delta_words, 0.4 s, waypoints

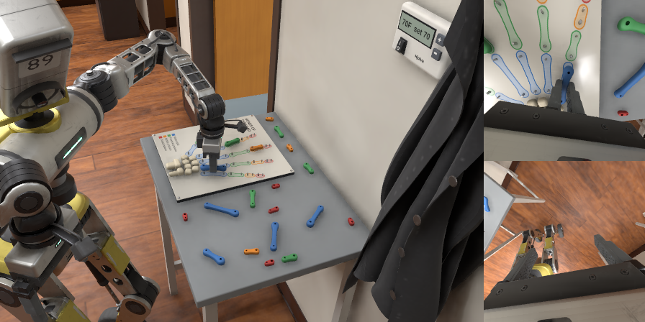R -281 615 442, 0 100 0, -24 0 -97, 110. L -72 867 1045, 0 100 0, -4 0 -100, 11. Base. Camera 910, 1 63 78, 100 -1 0

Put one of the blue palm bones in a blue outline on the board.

R right 0 L down 3 tipaway 0 close 11 B500500500
